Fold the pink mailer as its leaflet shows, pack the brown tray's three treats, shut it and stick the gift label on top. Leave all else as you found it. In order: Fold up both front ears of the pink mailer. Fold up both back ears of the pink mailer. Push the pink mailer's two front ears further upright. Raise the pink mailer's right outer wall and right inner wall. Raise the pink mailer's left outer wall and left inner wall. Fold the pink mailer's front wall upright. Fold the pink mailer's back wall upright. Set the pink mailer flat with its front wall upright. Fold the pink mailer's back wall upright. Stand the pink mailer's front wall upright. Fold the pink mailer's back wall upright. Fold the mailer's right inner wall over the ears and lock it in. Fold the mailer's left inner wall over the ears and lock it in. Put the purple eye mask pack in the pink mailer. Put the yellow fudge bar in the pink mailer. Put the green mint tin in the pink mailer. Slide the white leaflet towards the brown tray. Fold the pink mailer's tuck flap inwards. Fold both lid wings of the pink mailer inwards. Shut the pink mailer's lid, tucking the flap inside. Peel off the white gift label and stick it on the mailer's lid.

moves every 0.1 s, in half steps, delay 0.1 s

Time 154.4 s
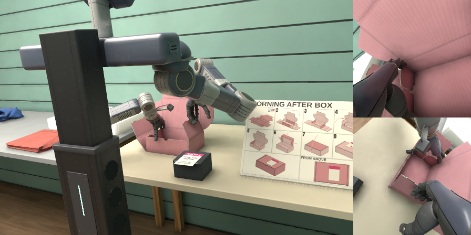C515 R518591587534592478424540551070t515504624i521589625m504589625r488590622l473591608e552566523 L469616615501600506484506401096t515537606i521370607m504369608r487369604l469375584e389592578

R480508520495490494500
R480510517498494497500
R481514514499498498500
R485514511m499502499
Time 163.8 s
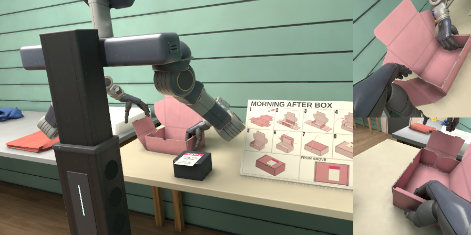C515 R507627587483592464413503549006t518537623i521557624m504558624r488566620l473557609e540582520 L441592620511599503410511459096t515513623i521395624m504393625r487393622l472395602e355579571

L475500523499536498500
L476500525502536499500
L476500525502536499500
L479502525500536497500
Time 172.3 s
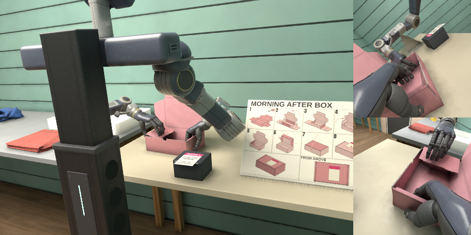C515 R507627587483592464413503549006t518537623i521557624m504557624r488566620l473557609e540582520 L461616615532593479422538550067t515493624i521412625m504412625r487412622l473410609e377582584

L504512499509500513500r500505500l500505500
L506524498516500525500t500492500r500508500l500507500e499482518
L503528500521500532500t500489500r500512500l499505499
L498528501521500532500t500489500r500499500l499504498
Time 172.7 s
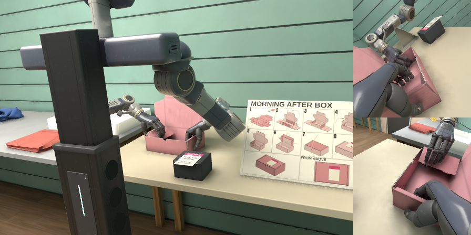C515 R507627587483592464413503549006t518537623i521557624m504557624r488566620l473557609e540583520 L461620615517598489418520553059t515486625i521412625m504412625r487420622l473420610e376579587

L495524504521500532500t500490500l499507499
L492520506516500528500t500495500l500510500
L487512509496500515500t500496499i500506500m500503500r500501500l500494500
L485504511478500504500t500497499i500507500m500504500r500501500l500492500
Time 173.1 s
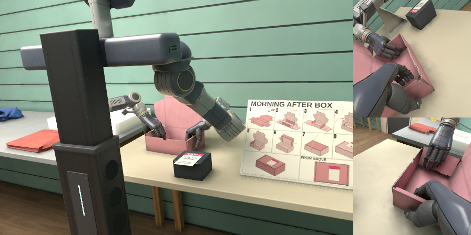C515 R507627587483592464413503549006t518537623i521557624m504558624r488566620l473557609e540582520 L459625617498600497416500554049t515477624i521413625m504413625r487416622l472426610e378576591

L490500510470498507500t500497499i500506500m500504500l500493499
L498500507471500514500t500497499i500505500m500504500
L504500505474502522500
L505502504477502527500t500498500i500504500m500503500l500501500
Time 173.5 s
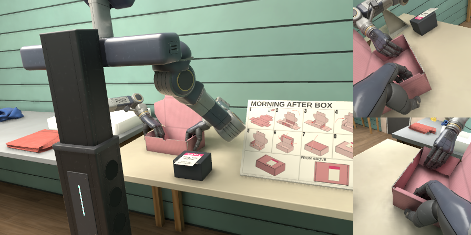C515 R507627587483592464413503549006t518537623i521557624m504558624r488566620l473557609e540583520 L457625618491597478416504554041t515474623i521418625m504416625r487416622l472419609e384574595

L504502502477504529500t500498500m500503500r500501500l500502500e571464529
L502502503479504525500i500503500
L501502502486502515500t500498500m500503500l500502500
Lt500498500i500503500
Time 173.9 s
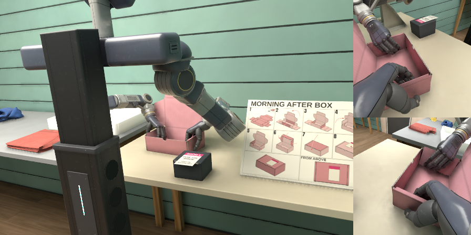C515 R507627587483592464413503549006t518537623i521557624m504558624r488566620l473557609e540582520 L458624618472588463417497556036t516471623i521422625m504419625r487417622l472420609e400566601

Rt498511497 L497502500t500497500m500503500r500501500l500502500
Li500503500m500503500
Lt500498500m500504500
Rt498511496i499495499 Lt500498500i500503500r500501500l500502500
Li500504499m500504499
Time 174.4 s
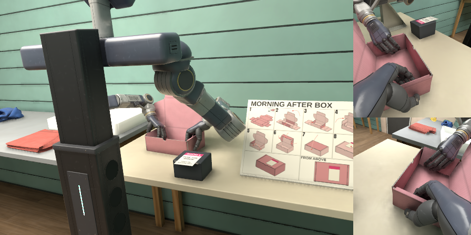C515 R507627587483592464413503549006t518537624i521557624m504558624r488567621l473557609e540582520 L458624618472588462417497556032t516468623i521423626m504420626r487417622l472421609e401566601

Lt500498499m500504499r500501500
Rm500498499 Lt500498499m500505499l500502501
Lt500497499i499504500r500501500
Lt500496499r500502500
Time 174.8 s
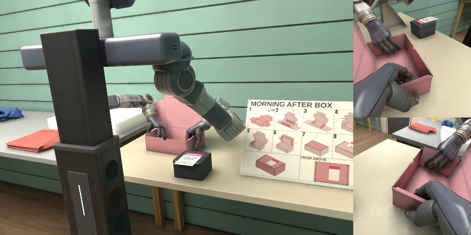C515 R507627587483592464413503549005t518537623i521557625m504558624r488567621l473557609e540582520 L458624618472588462417497556029t516467623i521425625m504421625r487418622l472422609e401566601

Rm500499500 Lt500495499i500505500l501500500
Lt500494498i500505499m501504499
Lt501493498i500506499m501505499r500502500
Lt501492498i500507499m500506499l499499500
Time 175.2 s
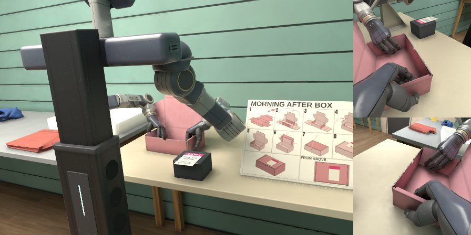C515 R507627587483592464413503549005t518537623i521557625m504558625r488567621l473557609e540582520 L458624618472588462417497556027t516466623i521426625m504422625r487420622l473422609e401566601

L497504500t501491498r500502499
L497506500t501490497i500508499r500503499
L497506500t501488496i499508498m500506499
L497508500498498501500t501487496i499509498
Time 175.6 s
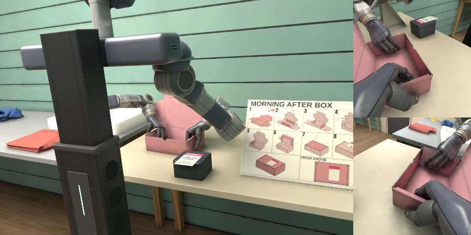C515 R507627587483592464413503549005t518537623i521557625m504558625r488567621l473557609e540582520 L458625618472588463417497556024t516465623i521427625m504424625r487422621l472422609e401566601

L497510500497498502500t501486495m500506499r500502500
L497510500t501485495i500509498
L497512500t501484494i500510498m500506499r500502500
L497514500t501483494i500510498r500502500
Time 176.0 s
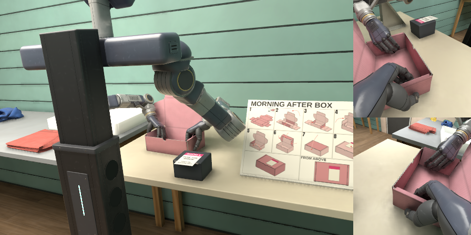C515 R507627587483592464413503549005t518537623i521557625m504558625r488567621l473557609e540582520 L458625618471588463417497556023t516464623i521428625m504425625r487423621l472422609e401566601

Lt501482493i500511497m500507498r500502500l500501500
Lt501481492r500502500
Lt500480492i499512497r500502500
Lt500479491r500503500
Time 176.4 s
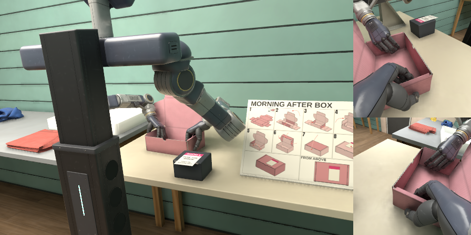C515 R507627587483592464413503549005t518537623i521557625m504558625r488567621l473557609e540582520 L458625618471589464418496557021t517464622i521430625m504427625r487425621l472422609e401566601

Lt500478491i499512497m500507498l500501500
L498510497t501477490r500503500
L498506497497496500500t501476490i500513497
L498502497500496497500r500503500l501501500
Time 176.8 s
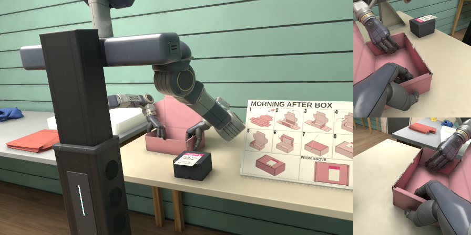C515 R507627587483592464413503549005t518537623i521557625m504558625r488566621l473557609e540582520 L458625618471589464418496557019t517463622i521430624m503427625r487426622l472423609e401566601

L498498497502498496500t500477490
Ri500495498 L499496496502498496500t500480491i499512497
L499492496505498496500t500483493i499511498r500503499
L501490494505498496500t500484494i499510498m501505499
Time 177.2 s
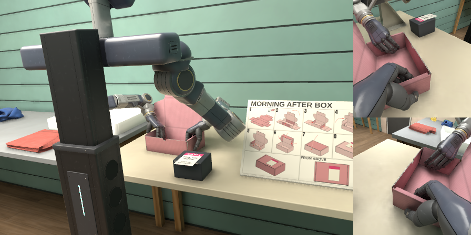C515 R507627587483592464413503549005t518537623i521557625m504558625r488566621l473557609e540582520 L457624618474591467417496556018t516462622i521430625m503428625r487426622l473424609e397567600

Lt500485494m501504499
Lt500487495i500508498
Lt501485494i500509498
Lt502478490i500513496m500505499
Lt502477489
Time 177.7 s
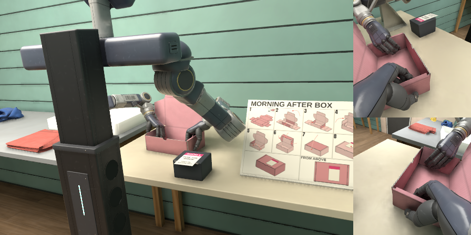C515 R507627587483592464413503549006t518537623i521557624m504558625r489566620l473557609e540582519 L457624618475591468417497555018t515462622i521431625m504428625r487427621l473424609e395567600

Lt502476489i500515496m500507499r501503500
hold
Lm500507498
Lt502476489r500503499
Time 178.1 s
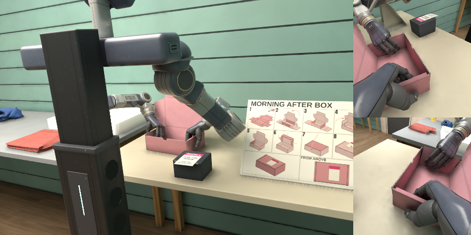C515 R507627587483592464413503549006t518537624i521557624m504558625r489566620l473557609e540582519 L457624618475591468417497555016t515462622i521432625m504430625r488428621l473424609e395567600

hold
hold
L502502499498500501500
L502504499497500502500
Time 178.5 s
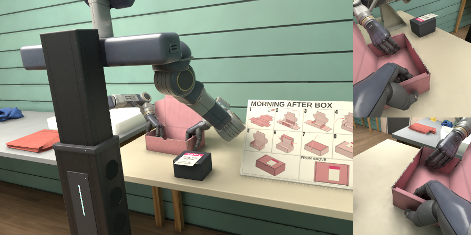C515 R507627587483592464413503549006t518537623i521557624m504558625r488566620l473557609e540582519 L457624618475591467417497555015t515461622i521432625m504430625r488429621l473424609e396567600

L502504499495500504500
L503506498494500502500
L503506498494500502500
L503508498495500504500r500501500
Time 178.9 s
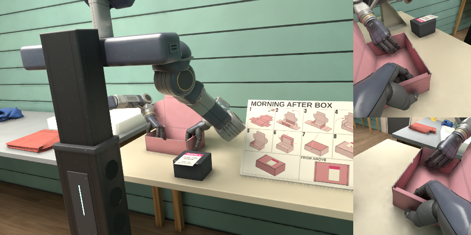C515 R507627587483592464413503549006t518537623i521557624m504557625r488566621l473557609e540582520 L457625618473589464417497555015t515461622i521433625m504431624r488430621l473424609e399567601

Rt499511496 L503510498495500504500t503476489
L502512499494500505500
Lt502476489m500504499r500501500
hold
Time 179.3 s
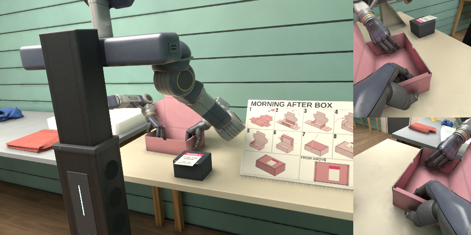C515 R507627587483592464413503549005t518537623i521557624m504557625r488566621l473557609e540582520 L457625618472589464418497556014t516461622i522434625m504431624r488430621l473424609e401566601

Li499511496r500502500
L502512496
Lt501480491i499510497m500503499r500502500
L503516498492498506500t500483494i500507498m500501500
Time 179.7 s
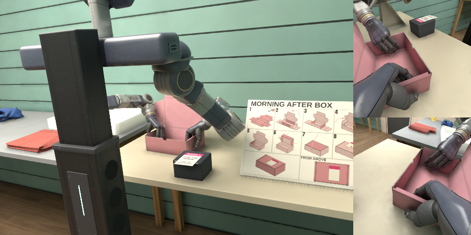C515 R507627587483592464413503549006t518537623i521557624m504557625r488566620l473557609e540582520 L457625618472589464418497557014t516461622i521434624m504432624r488431621l473424609e401566601

L502522499490498507500t500486495i500506499
L500526497490496507500t500487495i499505499m501502499
L500530497489496508500t500488495i499504499m501501499
L500534497487498509500t499489496i499503499
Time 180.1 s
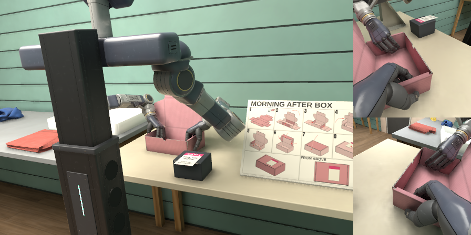C515 R507627587483592464413503549005t518537623i521557624m504558625r488566621l473557609e540582520 L458625618472589464418497556014t518463623i521435624m504432624r488432621l473424609e402566601

L498538497485498511500
Lt498489497i500501500m500499501l499500500
Lt498489497
L495532494
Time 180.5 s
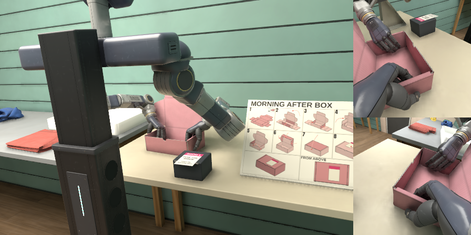C515 R507627587483592464413503549005t517538623i521558625m504558625r488567621l473557609e540582520 L458626619472589465417496556016t519464624i521436624m505432624r488432621l473424609e403566601

Lt498489496
Rt501509497i500492498m500496499r500499500l500499500
R500506510497500500500 L500506510497500500500 B500500500
hold
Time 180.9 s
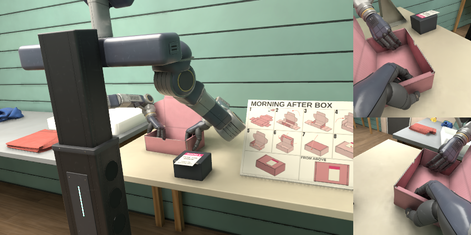C515 R507627587483592465413502549005t517540623i521560625m504559626r488567621l472557609e540582520 L458627620471591469417492555015t519463623i521434624m505432625r488432621l473424609e403566601

Ri499490497m500495498 Li500504499m500502499
Rt499511496i499494497m500498499r499502501l500499500
Lt500491497
R499504496500500500500 L495508494494494502500t501494498i500501500
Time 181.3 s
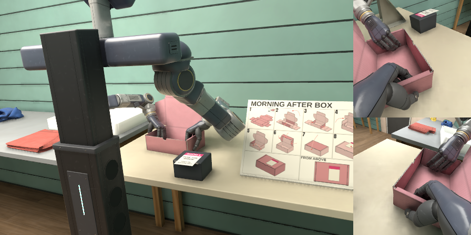C515 R507627588483592464413503549005t518538623i521558625m503557625r488566621l473556609e540582520 L458626622472591470418494557013t516462623i521436624m505433624r488432621l472424609e401566601

L493508490504496495500t502498499i500499500m500499500
R499504496 L489510486512498489500t501500500i500498501m500498501r500499500l500499500
L489512486516498488500t501501500i500498500
L494510489516498491500m500501500r500501500l500501500
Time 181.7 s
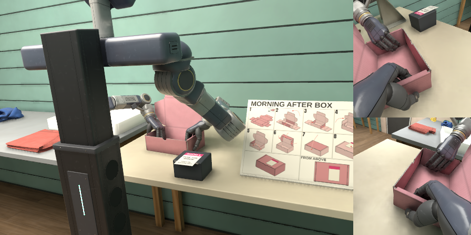C515 R507627588483592464413503549005t517538623i521558624m503558625r488566621l473555609e540582520 L458627620478595476417495556016t516464623i521434625m505432624r488432621l472423609e395569599

L498508494509498496500m500503500l500504500
Ll500506500
Lt501498499l500506500
L497504500t499505501i500501501m499498501r500502501l500505500
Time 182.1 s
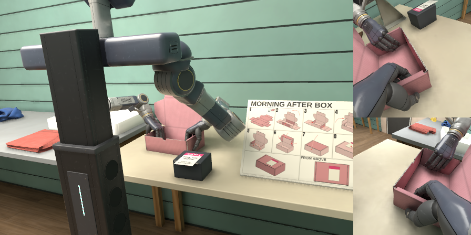C515 R507627588483592464413502549005t517538623i521558624m503558625r488566621l472555609e540582520 L458628620482597482416495555017t516466623i521434624m505434624r488434620l472428609e389571597

Rt501510497i500493498 Ll501506500
Li500502501r500503501l501506500
Li500504500r500497501l500506500
Rt501511496i500492497m501496498l499500500 Lt499501500i500505500l500505500
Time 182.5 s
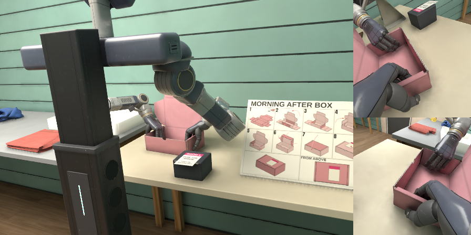C515 R507627588483592465413502549005t518538623i521558625m503558625r488566621l473556609e540582520 L458628620482597481416495555021t516470624i521435625m504433625r488435621l473435609e390571597

Li500503500l500506500
Lt500491498i500504499m500502500r499500500l500500499
Lt502479493i499510496m500506498r500501500l500499500
Lt504469487i499515494m501509497r500503499
